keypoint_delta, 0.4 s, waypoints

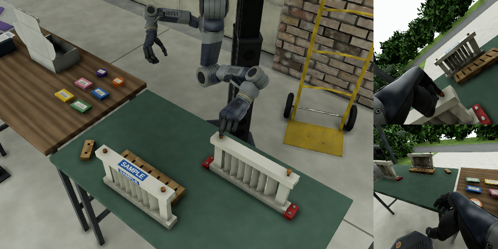R -148 980 1511, 53 76 -37, -58 0 -81, 56, tips 15 11 124, 21 82 126, 4 82 125, -12 83 122, -28 85 109. L 113 917 907, -24 92 -30, 59 39 71, 0, tips 21 -44 80, 17 -50 125, 6 -44 75, -10 -40 66, -22 -38 60. Base. Camera 1109, -1 69 72, 100 2 0

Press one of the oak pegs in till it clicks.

R500500500503500503497500496i500501500m500500500r500501500l500500500 L499518500501500501501501501t500500500i501503499m500500500r500500500l500500500 B500500500
